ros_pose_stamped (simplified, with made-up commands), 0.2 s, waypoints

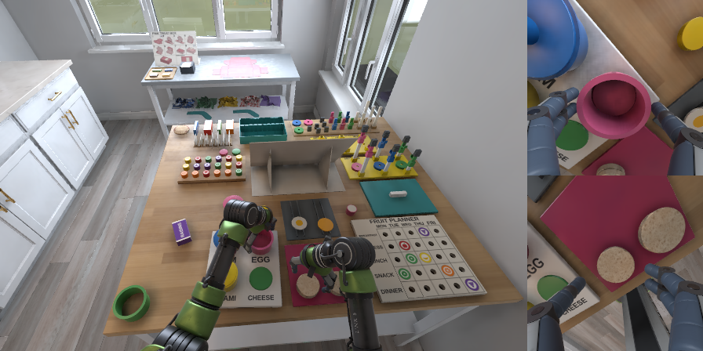R 412 -160 944, 0 0 -100, -52 -85 -1, 83, tips 0 -51 146, 12 49 147, -12 49 147. L 572 -13 916, 4 1 -100, 64 -77 2, 101, tips 0 60 145, 12 -58 147, -12 -59 147. Base. Camera 114 -4 1691, 70 -3 -71, -5 -100 0
right_pose: {position: {x: 0.4116, y: -0.1600, z: 0.9440}, orientation: {x: -0.962, y: 0.271, z: -0.001, w: 0.002}}
right_gripper: {position: 0.0825}
right_thumb: {thumb_x: 0.0000, thumb_y: -0.0505, thumb_z: 0.1457}
right_index: {index_x: 0.0115, index_y: 0.0488, index_z: 0.1468}
right_middle: {middle_x: -0.0115, middle_y: 0.0494, middle_z: 0.1467}
left_pose: {position: {x: 0.5723, y: -0.0130, z: 0.9159}, orientation: {x: 0.940, y: 0.341, z: 0.021, w: 0.002}}
left_gripper: {position: 0.1007}
left_thumb: {thumb_x: 0.0000, thumb_y: 0.0596, thumb_z: 0.1451}
left_index: {index_x: 0.0115, index_y: -0.0577, index_z: 0.1470}
left_middle: {middle_x: -0.0115, middle_y: -0.0587, middle_z: 0.1466}
base: {forward: 0.0000, left: 0.0000, turn_left: 0.000}

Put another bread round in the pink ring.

right_pose: {position: {x: 0.4116, y: -0.1602, z: 0.9440}, orientation: {x: -0.962, y: 0.271, z: -0.002, w: 0.002}}
right_gripper: {position: 0.0828}
right_thumb: {thumb_x: 0.0000, thumb_y: -0.0508, thumb_z: 0.1456}
right_index: {index_x: 0.0115, index_y: 0.0492, index_z: 0.1468}
right_middle: {middle_x: -0.0115, middle_y: 0.0498, middle_z: 0.1467}
left_pose: {position: {x: 0.5724, y: -0.0130, z: 0.9160}, orientation: {x: 0.940, y: 0.341, z: 0.021, w: 0.002}}
left_gripper: {position: 0.1038}
left_thumb: {thumb_x: 0.0000, thumb_y: 0.0611, thumb_z: 0.1450}
left_index: {index_x: 0.0115, index_y: -0.0595, index_z: 0.1468}
left_middle: {middle_x: -0.0115, middle_y: -0.0605, middle_z: 0.1464}
base: {forward: -0.0001, left: -0.0002, turn_left: 0.000}
